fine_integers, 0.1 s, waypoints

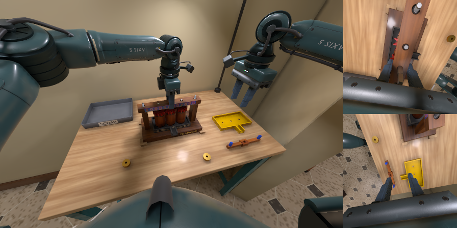R 438 -272 202, 0 0 -100, 98 18 0, 41. L 506 -26 149, -1 0 -100, -98 -18 0, 36. Base. Head -4 42. Camera 113 -6 438, 74 -5 -67, -7 -100 0
43848,-27204,20165,-20070,-24121,51,4094,50572,-2600,14908,24121,-20087,-71,3571,0,0,0,-656,7291

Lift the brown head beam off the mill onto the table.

43842,-27206,20170,-19997,-24167,-39,4094,50526,-2632,20332,24149,-20087,48,2573,41,42,-5,-702,7212
